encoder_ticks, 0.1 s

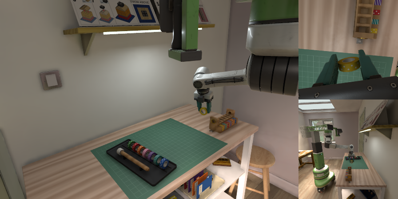R joints 53 79 -103 100 62 -82 -79, 904 -127 144, 17 -19 -97, -76 -65 0, 45. Torso joints 491. Base. Camera -29 368 582, 93 -17 -33, -20 -98 -5
2648,2945,879,3182,2750,1115,1149,45,491,0,0,2048

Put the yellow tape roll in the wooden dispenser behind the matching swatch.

2664,2942,892,3139,2757,1096,1187,41,492,0,0,2048
